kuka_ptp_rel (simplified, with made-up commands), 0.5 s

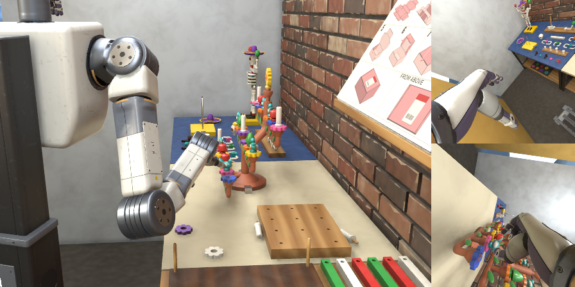R joints -28 13 16 130 44 -40 -94, 437 -315 133, 76 -39 -51, 48 87 5, 24, tips 15 19 124, 15 73 125, 6 44 74, -10 39 65, -22 40 59. L joints 120 54 -78 92 86 -97 37, 548 300 587, 0 0 -100, -100 0 0, 96, tips 15 12 123, 21 -106 124, 4 -106 125, -13 -107 122, -28 -104 102. Torso joints 760. Base. Camera -920 -696 601, 93 26 -28, 27 -96 -1

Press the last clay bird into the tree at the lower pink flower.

R: PTP_REL {A1 20.53, A2 0.36, A3 -4.52, A4 3.67, A5 -22.46, A6 -38.37, A7 34.87}
R: GRIP(23.8)
R: SET_ring({ring_x 0.0, ring_y 1.0, ring_z 0.6})
L: PTP_REL {A1 -0.05, A2 0.15, A3 0.01, A4 0.19, A5 0.01, A6 0.05, A7 0.04}
